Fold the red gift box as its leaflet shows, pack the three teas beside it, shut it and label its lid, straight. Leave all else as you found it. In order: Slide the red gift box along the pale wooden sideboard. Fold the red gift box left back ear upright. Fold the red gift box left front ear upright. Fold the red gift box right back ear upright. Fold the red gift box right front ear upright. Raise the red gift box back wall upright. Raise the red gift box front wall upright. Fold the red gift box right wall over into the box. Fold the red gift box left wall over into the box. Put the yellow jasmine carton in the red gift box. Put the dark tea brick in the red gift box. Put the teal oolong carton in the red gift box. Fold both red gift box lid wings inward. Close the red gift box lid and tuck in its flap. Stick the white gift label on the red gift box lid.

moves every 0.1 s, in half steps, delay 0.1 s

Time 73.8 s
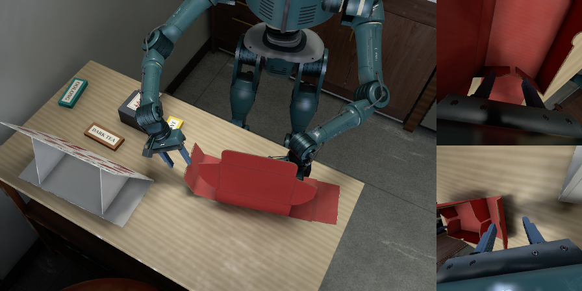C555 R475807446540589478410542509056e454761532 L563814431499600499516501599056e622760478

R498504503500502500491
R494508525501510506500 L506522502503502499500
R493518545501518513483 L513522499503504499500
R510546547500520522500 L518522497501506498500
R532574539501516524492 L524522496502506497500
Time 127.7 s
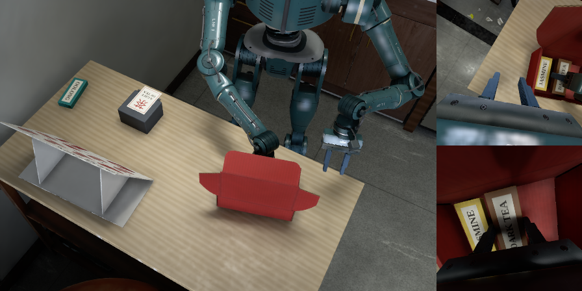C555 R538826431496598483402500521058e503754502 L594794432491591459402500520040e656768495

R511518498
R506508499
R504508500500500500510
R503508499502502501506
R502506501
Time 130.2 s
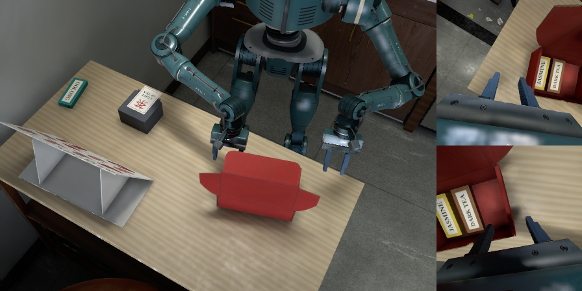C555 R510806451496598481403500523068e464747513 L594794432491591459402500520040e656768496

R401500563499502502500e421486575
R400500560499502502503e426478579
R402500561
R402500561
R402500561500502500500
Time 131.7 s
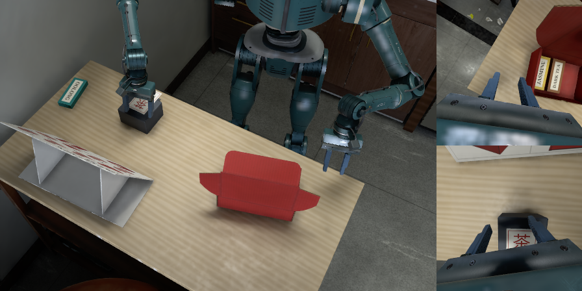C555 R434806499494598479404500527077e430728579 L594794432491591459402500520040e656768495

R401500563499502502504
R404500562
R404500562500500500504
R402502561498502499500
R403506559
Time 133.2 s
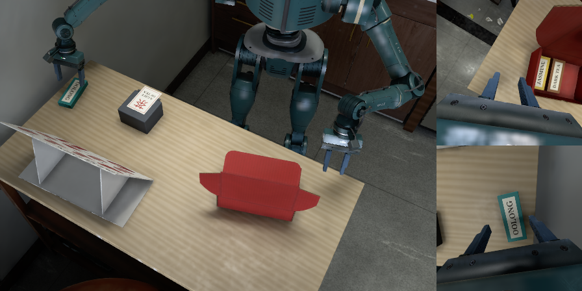C555 R368812538493597477404500529082e430727584 L594794432491591459402500520040e656768496

hold
hold
hold
R494526498500502500500
R489552498
R490562496501502498500
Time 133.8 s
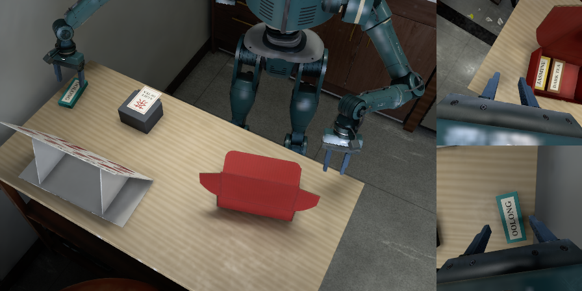C555 R367817537492597477405500530082e430730581 L594794432491591459402500520040e656768495

R492556497
R497548498
R499542502
R499526502
hold
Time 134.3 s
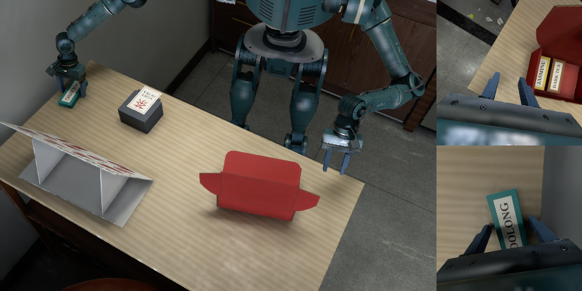C555 R365828537493597477405500530082e431739574 L594794432491591459402500520040e656768495

hold
R501498498500500500496
hold
R500500500500500500496
hold
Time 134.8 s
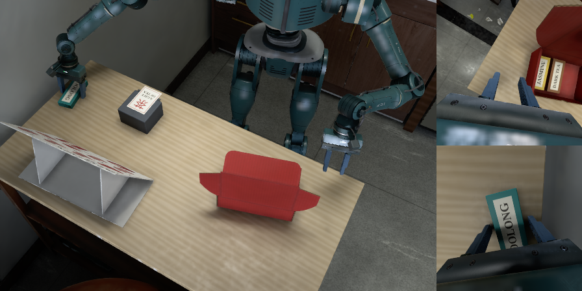C555 R365829537493597477405500531075e432740573 L594794432491591459402500520040e656768495

R500500500500500500496
hold
R500500500500500500496
hold
R500500500500500500496
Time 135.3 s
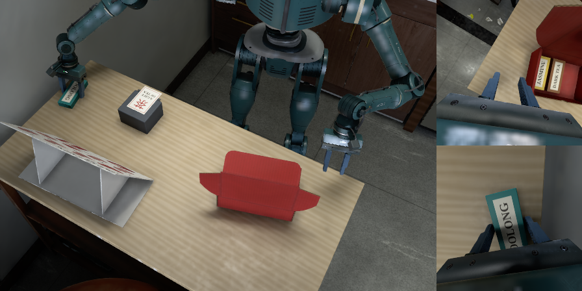C555 R365829537493597477405500531067e432740573 L594794432491591459402500520040e656768495

hold
R500500500500500500496
hold
R500500500500500500496
hold
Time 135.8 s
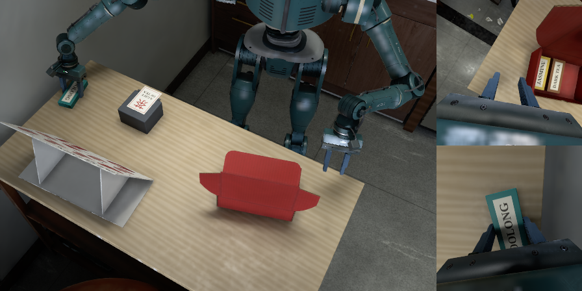C555 R365829537493597477405500531056e432740573 L594794432491591459402500520040e656768495

R500500500500500500496
hold
R500500500500500500496
R500500500500500500505
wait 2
R500494500
R500466500
R497434501
R499416502
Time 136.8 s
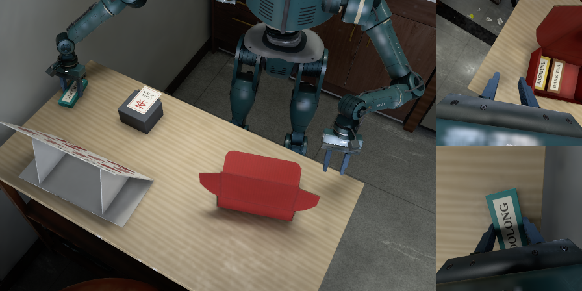C555 R365824537492597477405500531055e431735577 L594794432491591459402500520040e656768495

R500420500
R500448500
hold
R501500498
hold
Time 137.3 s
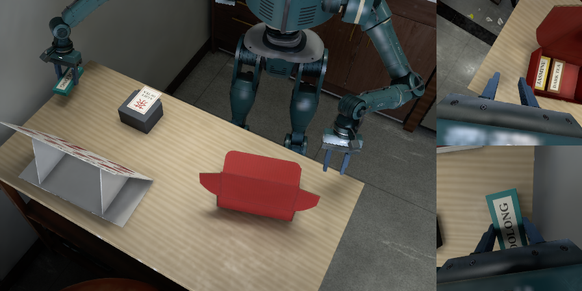C555 R365811537493597477405500530055e430728582 L594794432491591459402500520040e656768495

hold
R537488479
R577476457
R599470445
R602472444498498499500
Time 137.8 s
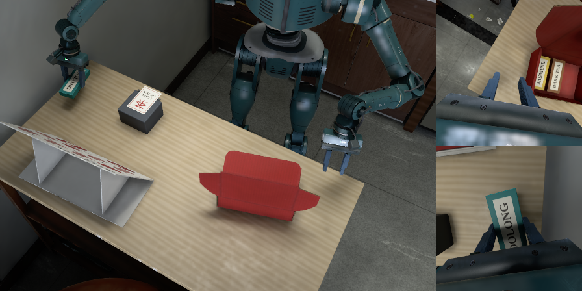C555 R376808532492597478405499531055e431724587 L594794432491591459402500520040e656768495

R599480442
R594486441
R594492441
R594494441500498500500
R595496440
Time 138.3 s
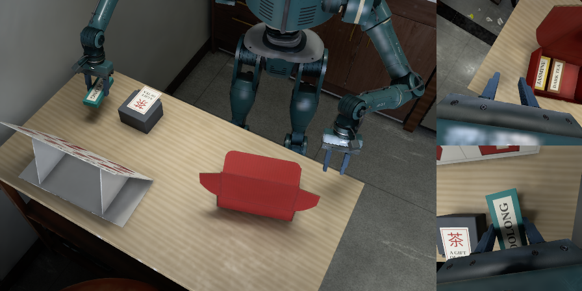C555 R403804515492597477404499529055e432720592 L594794432491591459402500520040e656768495

R596496438
R596496435499498497500
R595496437
R596496438498498499500
R596496438
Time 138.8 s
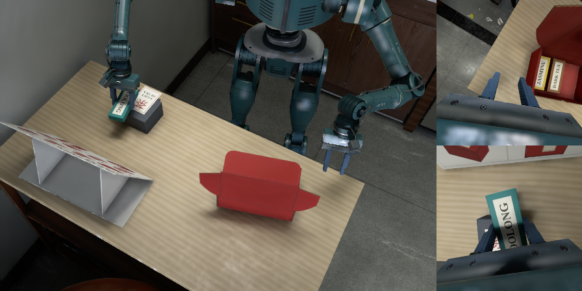C555 R428803499493597477404500528055e430726583 L594794432491591459402500520040e656768495

R595496440500498500500e497532441
R596496438e500530433
R596494438500498500500
R598496439
R597496441500498500500
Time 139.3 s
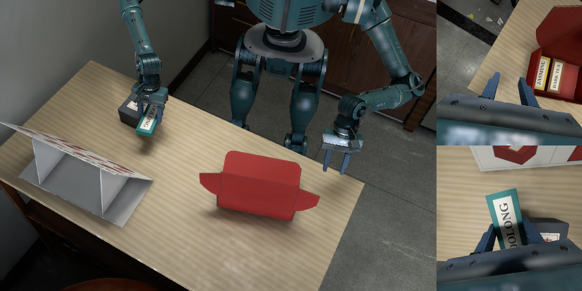C555 R453802484494597477404500526055e431735565 L594794432491591459402500520040e656767496

R596496438
R596496438498498499500
R596496438e535524408
R595496440500498500500
R595494440500498500500
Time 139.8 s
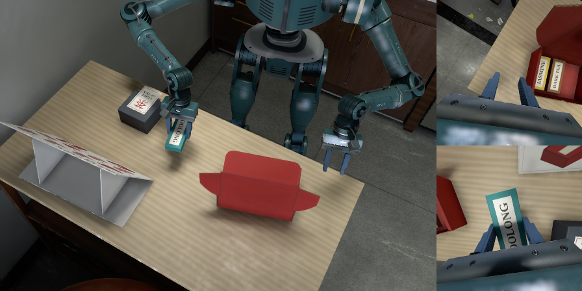C555 R478801468494597477403500525055e439743542 L594794432492591459402500520040e656768495

R597496441
R597496441498498499500
R591498442
R588502444500498500500
R591508439500498500500e577504428
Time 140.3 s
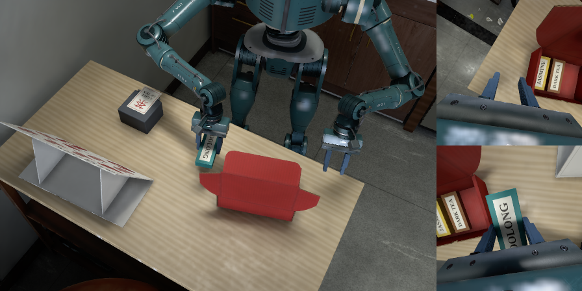C555 R502800452495597477403500524055e455748521 L594794432491591459402500520040e656768495

R597514434e588502428
R596518431497498501500
R585520438497496501500
R551514461
R519506486
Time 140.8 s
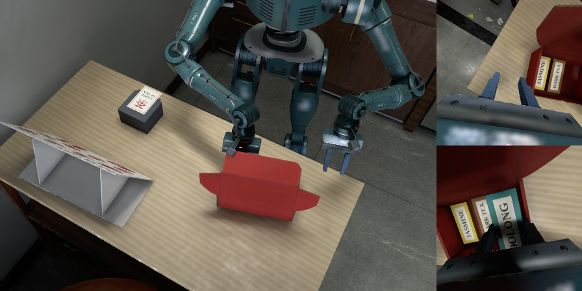C555 R524805437495597476402500522055e477749506 L594794432491591459402500520040e656768495

hold
hold
hold
hold
R496524495502502501500
R492548490
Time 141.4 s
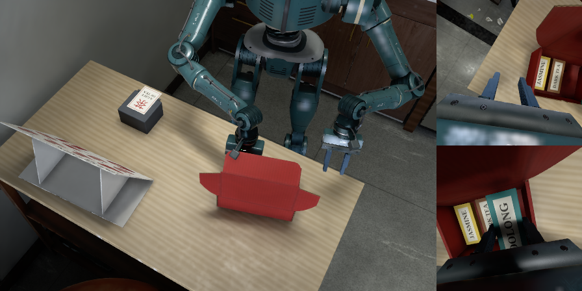C555 R524805437495597476402500521055e477749506 L594794432491591459402500520040e656768495

R493560493
R495556497
R494548498
R491540499
R494538498
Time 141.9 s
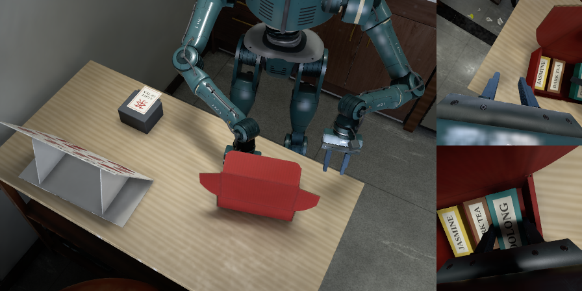C555 R522818435494597477403500522055e481755507 L594794432491591459402500520040e656768495

R498542499
R501538498e512508500
R498528499500500500507
hold
R500504500500500500510
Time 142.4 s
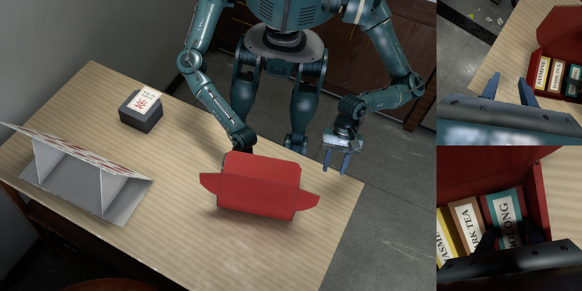C555 R521828435494597477403500522055e483758508 L594794432491591459402500520040e656768495

R500502500500500500506
R499498502
R502482501
R504460500
R507440500
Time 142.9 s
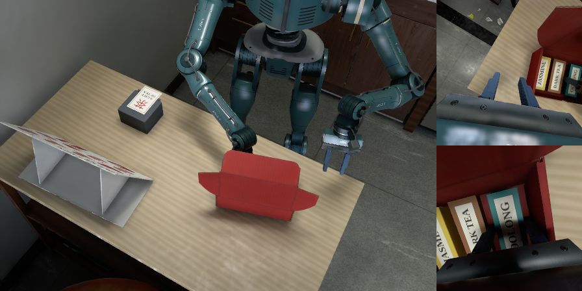C555 R521826435494597477403500522061e482756508 L594794432491591459402500520040e656768495

R512428500
R513420501
R511420502
R505448503
hold
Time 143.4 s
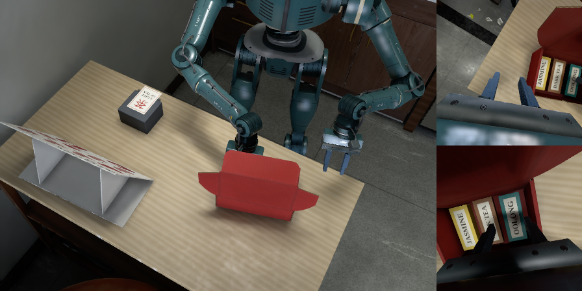C555 R524807436494597476402500522061e479750506 L594794432491591459402500520040e656768495

R500500500
hold
R493498500 L498498496500504500505
R458494502497492498500e459492516 L491494477494524506500
R419488505490484496503e423492536 L480488457486546510506
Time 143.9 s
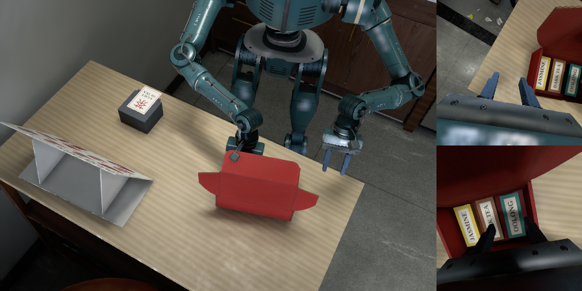C555 R523806436495597476402500522061e479750506 L593794431490591459403499523045e656768495

R397482501489480495500e411488547 L476482444483558513500
R402476494489476495500 L474480443481560514505
R423470484481462493500 L477482443481558514500
R443468478472448492500 L477484443481558514505
R455464474469442490500 L474482443481560514500
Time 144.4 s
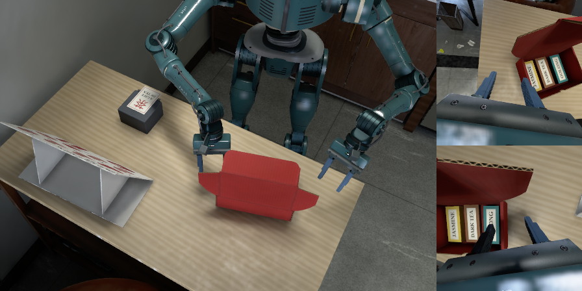C555 R499799434510592461401507490064e456747520 L586790416455580462431495572059e657763493

R460460470467438488500 L474482443481560514505
R462458466466436490500 L476484444483560513500
R464456463466436490500 L477486447483556513500
R464456463466436490500 L485492467489536510500
R469460466469440490500 L496498488496514502500
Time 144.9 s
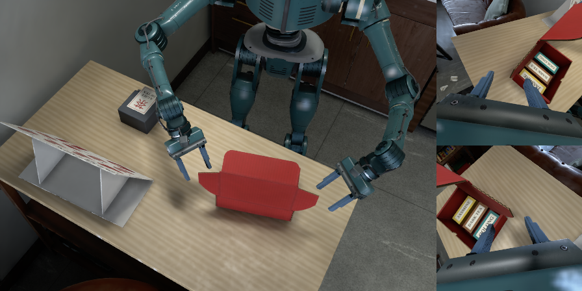C555 R490788426540577451419506442064e450747526 L580786403431570479471499596064e647760484

R482474479480460494500 L500502500498502499500
hold
R501498498 L502502501
R502500501
hold
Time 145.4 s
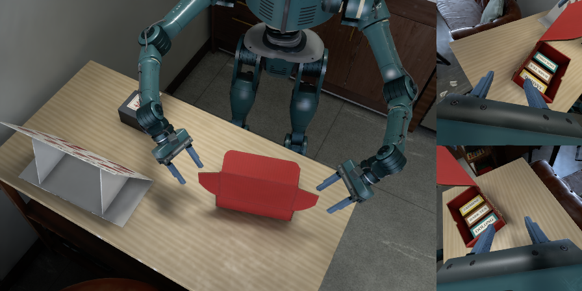C555 R487784422554569453434500425064e454747523 L580786403430569480473500596064e645759483

hold
R500502500498500499500
hold
R509506496500500500500 L490506501
R527516491 L470518502
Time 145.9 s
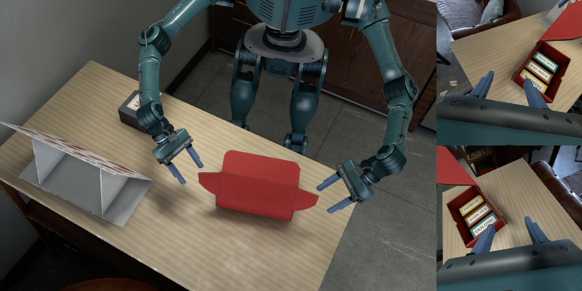C555 R487784422554569452434500425064e454748523 L580786403431569480473500596064e645759483

R542528486 L455528507
R545532486500498500500 L451530507
R546530487 L451528507503500499500
R546530487e523508482 L451530507
R537524490500500500487 L462522507500500500487
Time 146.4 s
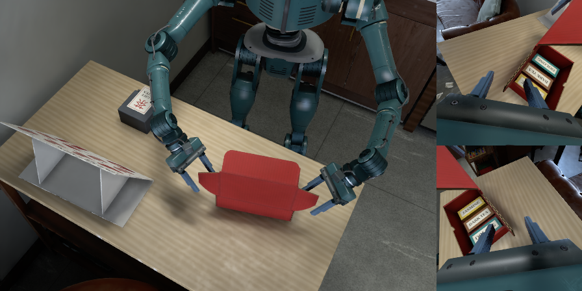C555 R499792418555569453435500424064e460751518 L567794404431570481473499596064e637762482

R520510498 L481512507500500500500
R506502506500500500474 L497502508500500500475
R502500508 L502500508
R503500507500500500479 L502500508500500500480
R503500507 L500498507
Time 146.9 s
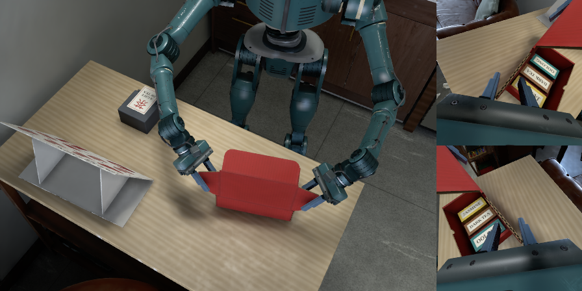C555 R502793419555569453435500424030e460752519 L565795406431570481473499596030e637764483

R503500507500500500483 L500500507500500500482
R502500508 L499500509
R500500507500500500491 L502500508500500500491
R501500506500500500493 L503500507500500500493
R501500506500514500495 L501500506498486499495
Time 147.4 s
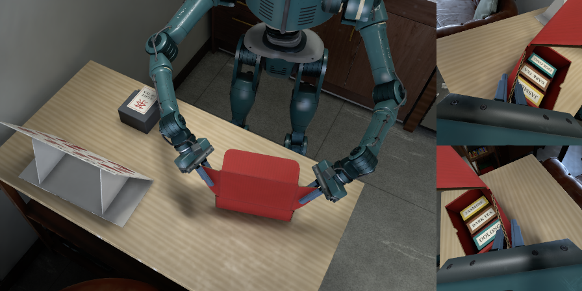C555 R503793421556569454436500423006e459752520 L565795408430569482474499597006e639765484

R500500507499536502500 L501500506498464499500
R502500508499554502500 L501500510500448500500
R503500507499558502500 L500502512500442500500
R506500506497558501500 L496502510500442500500
R507500504498558499500 L495502508501442503500
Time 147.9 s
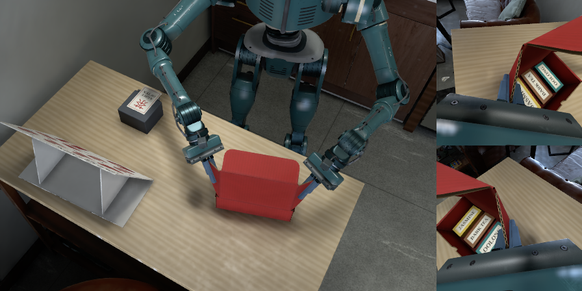C555 R504793423535569437413499451003e454752525 L565795411442569457441501581003e644769490

R507500504498560499500 L492502509501442503500
R508500503498560499500 L492504509501442503500
R509500501498560499500 L491504506501442503500
R510500499498558499500 L490504505502444504500
R511498498497558501500e559522467 L488506504502444504500
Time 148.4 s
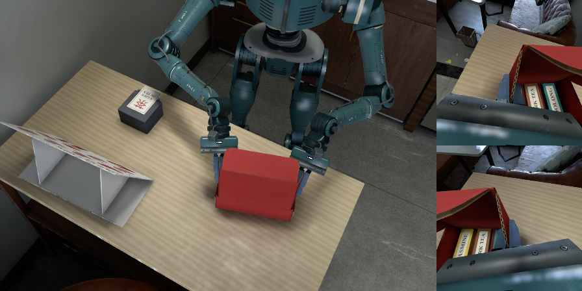C555 R506794424498568426400500502003e460759524 L563795412471567432408501540003e636778495

R511498498496558500500e564516463 L488506504502442504500
R511502505487546501500 L492510509492454505500
R509506515471522505500 L498514518475478510500
R508512524459504509500 L504518527460496510500
R508516529453498510500 L505522529456500510500e542534560
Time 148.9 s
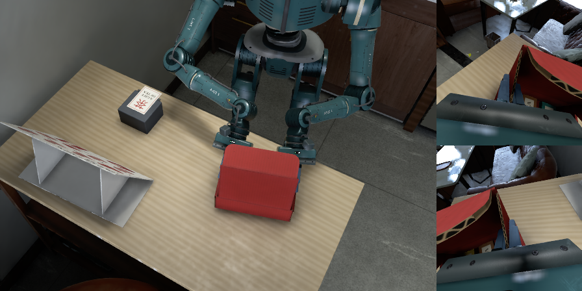C555 R509795426470553421408504538003e471768521 L562796416494552415400497504003e625786503

R507518526454498513500 L504524527456500510500e536528559
R507520523454496513500 L504528524456504510500e530524557
R506520520460492515500 L506528520458508506500e528518549
R505518515468486517500 L506526516467512500500
R502514511478482519500 L504522512475516494500
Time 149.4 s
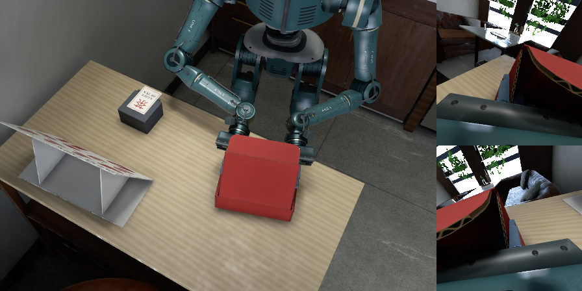C555 R510799432470515406405508531003e470776531 L564800422487514402401494512003e634792515

R500510507488480519500 L503518507483520489500
R499506502496484517500 L502514504492518490500
R501502498501490510500 L501512503499510494500
hold
hold
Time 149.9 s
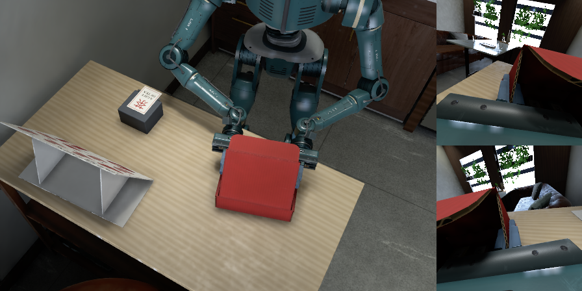C555 R509801434481506402402500519003e466775534 L564801423477506403403501523003e639790516

hold
L500508500503500499517
hold
R501500498
hold
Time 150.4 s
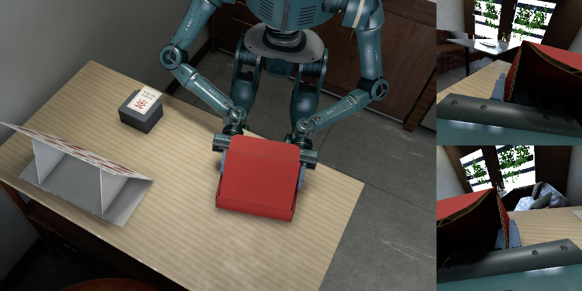C555 R510801434481506402402499519003e466775534 L564802423478507403403501523020e639791516

L505498522500500500504
L515496562
L529492585503504495507e560492543
L539486580509512487500
L551474554515524472511
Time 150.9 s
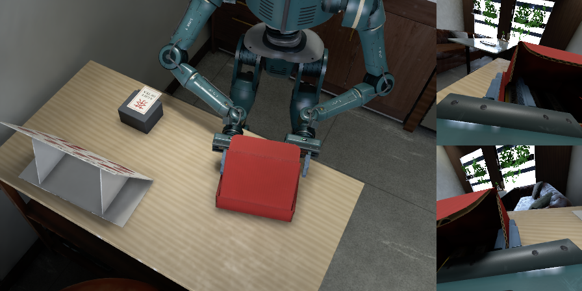C555 R510801434481507402402499519003e466775534 L570800437474511404404504526031e650789523

L563464528522536457500
L557456508525542450510
L534454498528542449500
L515454495527538451505
L497452493526538452500
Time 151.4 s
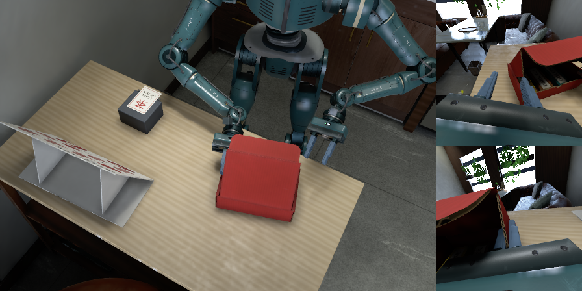C555 R510801434481507402402499519003e466775534 L581790440456546422426531560054e675760509

L487450491527538453500
L476448489528540452506
L470446491529542447500
L461448494532544447503
L450454497531544448500
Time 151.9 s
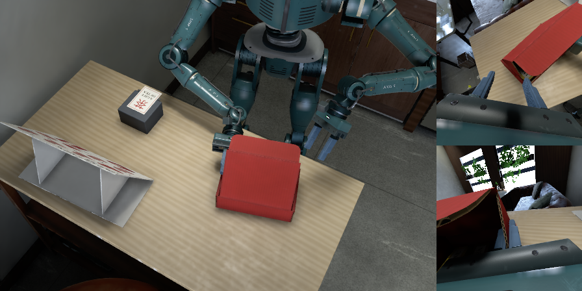C555 R510801434481507402402499519003e466775534 L575777438463581454469536588064e665744487

L435466501525538457500
L417482504519528467500
L404496505514520474500
L399504507512518477500
L398506508512518477500
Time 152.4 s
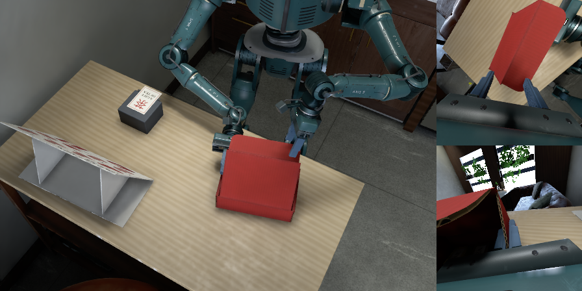C555 R510801434481507402402499519003e466775534 L553773439481596477502524597064e634737471

L396508510512520477500
L399508509511518479500
L406512509510516480500
R498500499500502500517 L429522507510512485500
L462534504
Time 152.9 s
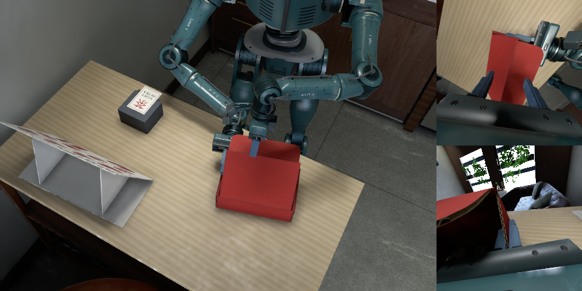C555 R510801434481507402402499519003e466775534 L531775441496599489520512597064e606733469

R502498520500502500518 L491536499501502498500
R512496562e480504528 L501522498
R509496591507498500507e466500542
R494504588523496498500e452488545
R474514567541494495510
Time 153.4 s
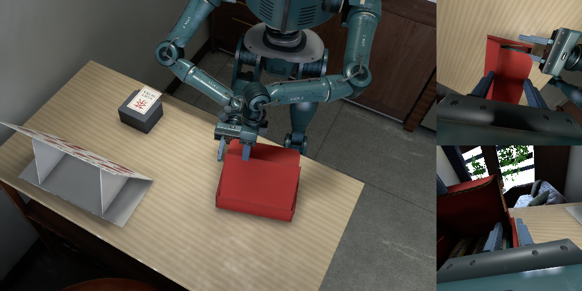C555 R510800449481514403402499519031e460774541 L528780441498600490522510597063e599734471

R456524543559490493500e436458537
R447526528570488490512
R449524520570486490500
R454520516569486489510
R465514506557472496500
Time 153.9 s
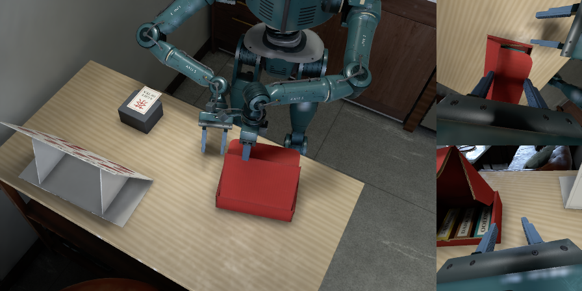C555 R499807457494566425400498506060e445759545 L528780441498600490522510597064e600734471

R482506495538448503509
R495498482523430505500
R504492474515426507500e487434473
R509488470510428506508e498436458
R512488470508430505500e508444450
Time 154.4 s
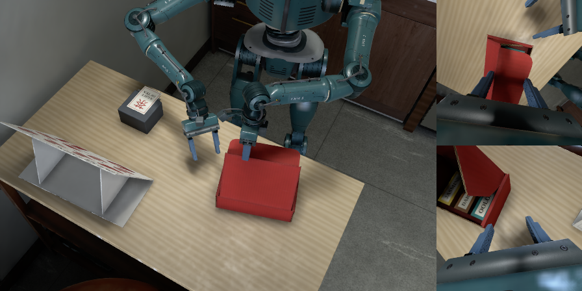C555 R497806452526581447413497451077e440742539 L528780441498600490522510597064e600734471

R509490470508432505508e518468450
R512488470508430505500e529490447
R517488470508426505500e541508443
R519490470508426505506e555512433
R523504475508436505500e562512433
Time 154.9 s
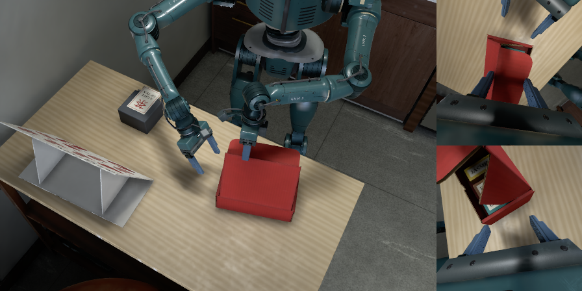C555 R500803444547585477458498409091e449740525 L528780441498600490522510597063e600734471

R528518478505454503500
R531536484501476503500
R527546491
R514544497
R503532499
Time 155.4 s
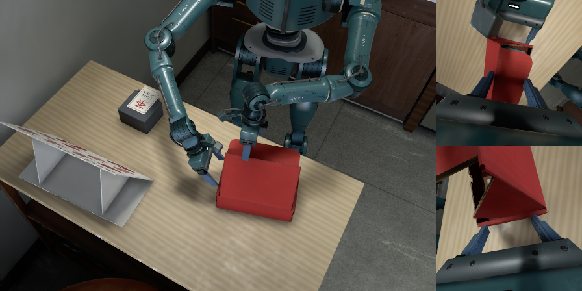C555 R507810440549586489479500402091e459744516 L528780441498600490522510597064e600734471

R500514500500500500500
L498502499
hold
hold
hold
L503520502494500501500
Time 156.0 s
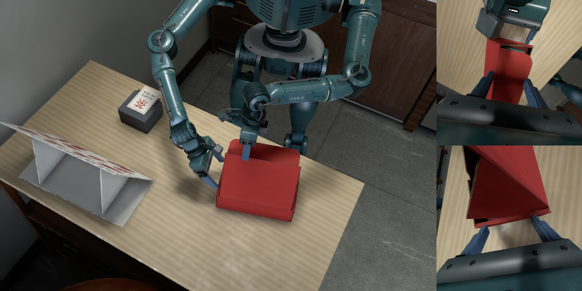C555 R507812440550586490479500402091e460745515 L528780441498600490522510597064e599734471

L507538504492500502500
L508552510489500502500e524524499
L505554510486498503500
L503556507485500505500
L502556501483500504500
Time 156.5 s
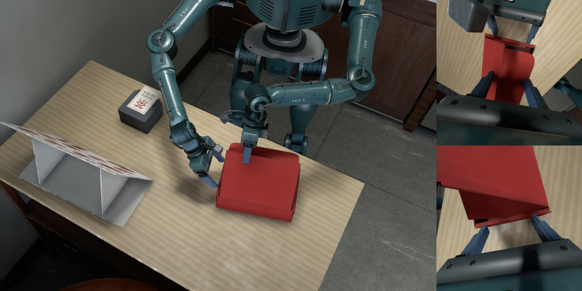C555 R507812440550586490479500402091e460745515 L529790443496598481521520596064e605740471

L500552493482500503500
L498546489482500503500
L497538486485500505500
L499534487489500502500
L501536491
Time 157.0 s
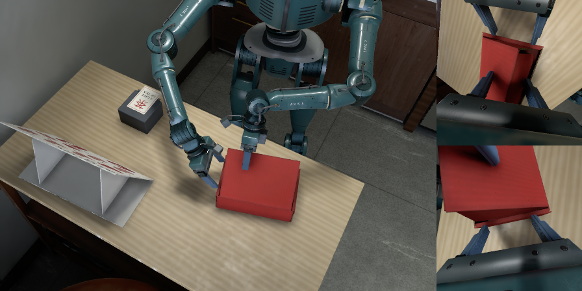C555 R507812440550586489479500402090e460745515 L529800443493594468521533592064e607745472

L500538496503500499500
L502532501513500499500
L501522506522500495500
L503516507528500494500
L504518509530500493500
